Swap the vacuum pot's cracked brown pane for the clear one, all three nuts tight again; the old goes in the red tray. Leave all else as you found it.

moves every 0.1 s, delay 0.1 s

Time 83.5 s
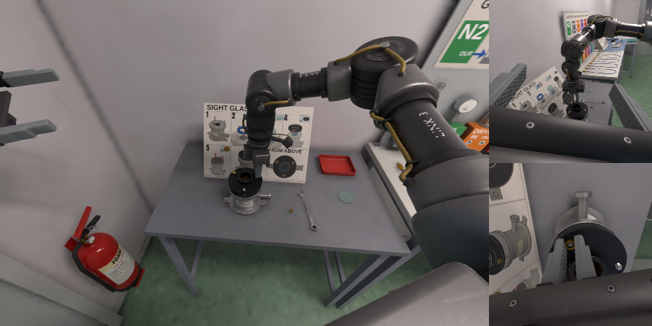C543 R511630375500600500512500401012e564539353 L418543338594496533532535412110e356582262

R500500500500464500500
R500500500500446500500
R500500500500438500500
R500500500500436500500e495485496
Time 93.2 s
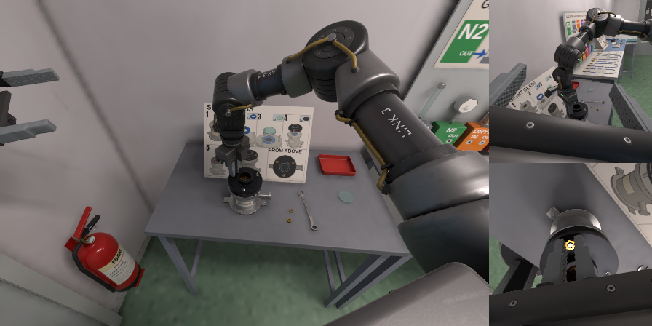C543 R491630377500600500544500590012e541533350 L418543338594496533532535412110e356582262

R500500500500436500500
R500500500500437500500e500497499
R500500500500437500500e501500500
R500500500500437500500
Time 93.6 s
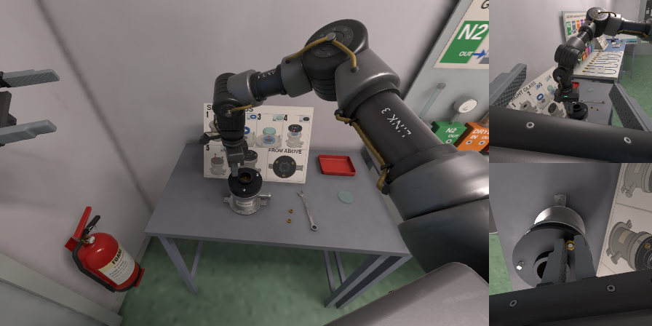C543 R491630377500600500460500592012e541533350 L418543338594496533532535412110e357582262

R500500500500437500500
R500500500500441500510
R500500500500461500506
R500500500500483500500
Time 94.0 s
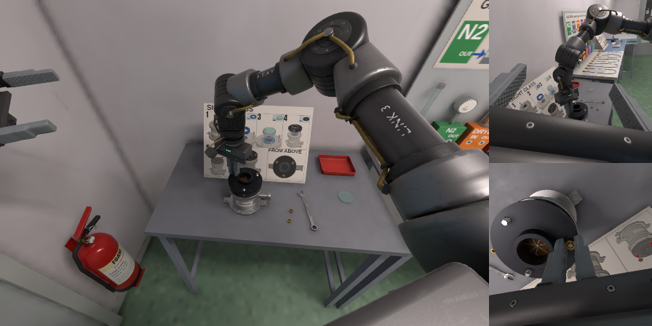C543 R491630377500600500408500540018e539529349 L418543338594496533532535412110e357582262

hold
R500499500500504500500
R500493500500525500500
R499488500500547500500
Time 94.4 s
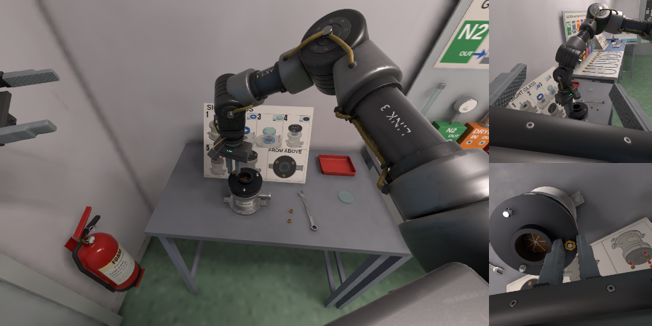C543 R491629377500600500412500547018e539529348 L418543338594496533532535412110e356582262

R499489501500561500500
R500495500500564500500
R500499500500564500500
R500500500500564500500
